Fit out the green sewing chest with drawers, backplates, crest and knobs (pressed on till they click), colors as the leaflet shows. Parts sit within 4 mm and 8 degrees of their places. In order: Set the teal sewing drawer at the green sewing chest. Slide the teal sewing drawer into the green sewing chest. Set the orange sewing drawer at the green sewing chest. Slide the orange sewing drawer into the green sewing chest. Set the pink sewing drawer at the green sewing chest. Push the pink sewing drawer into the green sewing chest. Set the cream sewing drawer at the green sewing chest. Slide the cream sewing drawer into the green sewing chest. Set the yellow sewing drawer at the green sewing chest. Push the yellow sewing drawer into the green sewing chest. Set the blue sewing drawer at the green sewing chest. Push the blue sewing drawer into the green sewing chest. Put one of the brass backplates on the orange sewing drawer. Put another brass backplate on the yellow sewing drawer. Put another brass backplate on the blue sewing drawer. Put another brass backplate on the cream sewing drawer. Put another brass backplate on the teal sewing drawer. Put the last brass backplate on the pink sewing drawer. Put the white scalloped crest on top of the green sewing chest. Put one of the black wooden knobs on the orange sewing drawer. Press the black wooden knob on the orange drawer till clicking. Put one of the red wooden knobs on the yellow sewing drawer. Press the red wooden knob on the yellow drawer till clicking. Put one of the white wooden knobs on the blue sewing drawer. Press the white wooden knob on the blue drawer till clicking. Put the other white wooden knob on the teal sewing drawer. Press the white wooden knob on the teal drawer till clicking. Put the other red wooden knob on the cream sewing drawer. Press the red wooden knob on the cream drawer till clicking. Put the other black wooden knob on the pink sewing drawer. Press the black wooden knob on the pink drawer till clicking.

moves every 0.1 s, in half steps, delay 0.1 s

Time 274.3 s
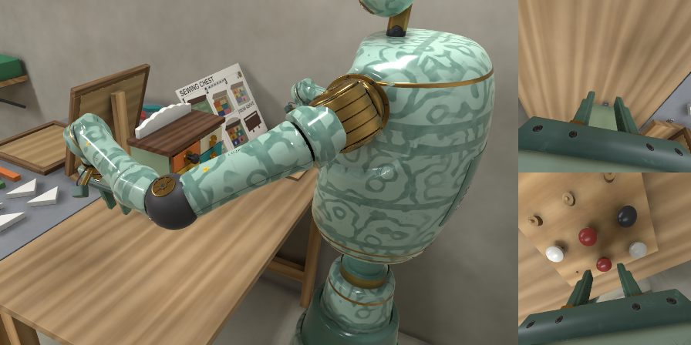C529 R548670580507599493566500575044e615625568 L426648454512597523410501544035e472598392

R500530500
R500518500e498514483
R500506498
hold
hold
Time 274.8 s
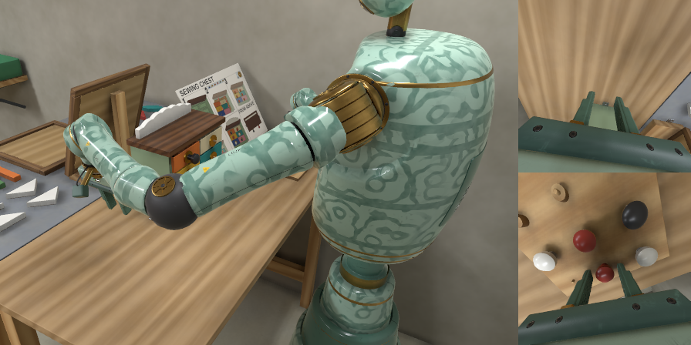C529 R548675580507600493566500575044e614628565 L426648454512597523410501544035e472598392

R500498500500500500460
R500498500500500500460
R500500500500500500460
hold
hold
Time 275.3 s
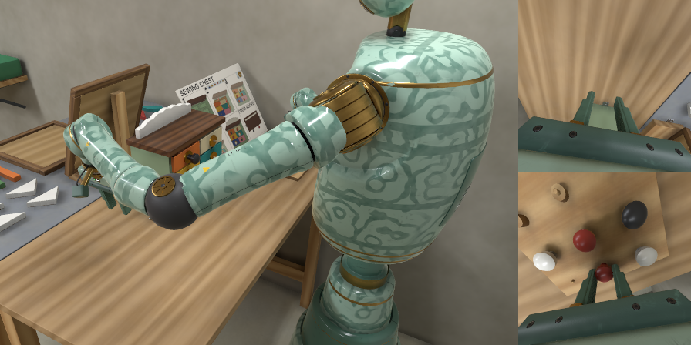C529 R548675580507600493566500575027e614628565 L426648454512597523410501544035e472598392

hold
R500486500
R499472498501500502500
R492464492506500510500
R482464479510498517500
R466468463515496524500e507520473
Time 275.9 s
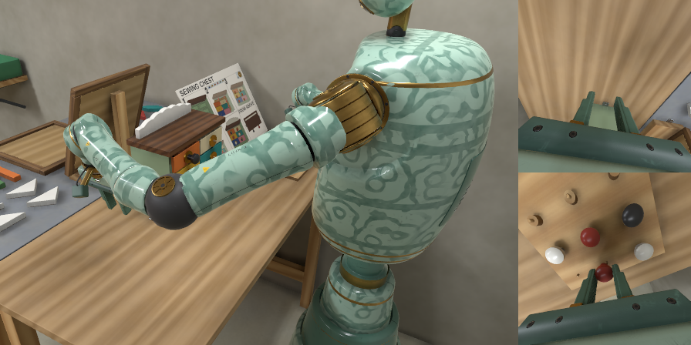C529 R546668578501600498565501576027e616627566 L426648454512597523410501544035e472598392

R452472445518496529500e498534456
R441476432519494531500e493538447
R436478426520494534500e487538443
R434480424520494534500e483536442
R431482419520494534500e483532444
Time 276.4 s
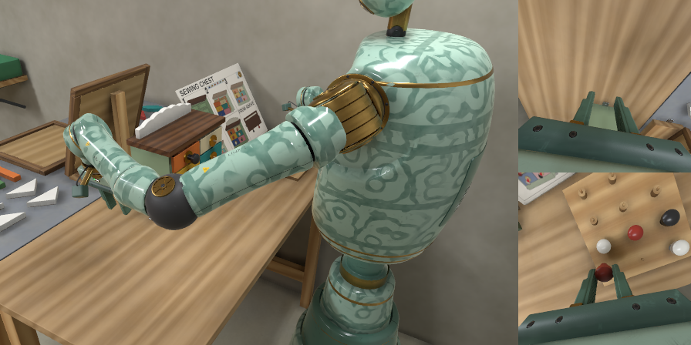C529 R531662561473595515560505579027e614636553 L426649454512597523410501544035e472599392

R429482419520492534500e479524452
R429482419521492532500e477520459
R428484416521494532500e474516465
R428484416520494534500e471512468
R428486416520492534500
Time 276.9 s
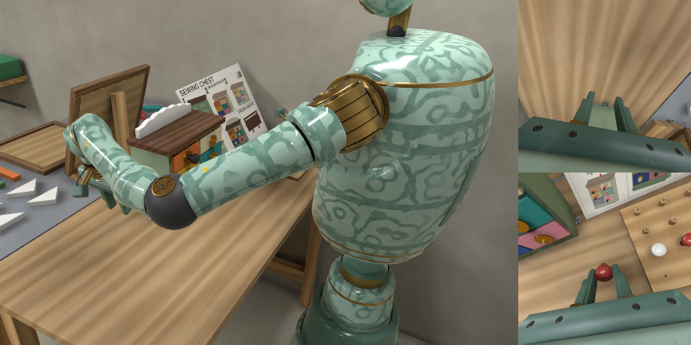C529 R512658539446579529554506584027e606641541 L426648454512597523410501544035e472598392

R426486416520492534500
R426486418520492534500
R427486418519494533500
R427488420519494533500
R427488422521494532500
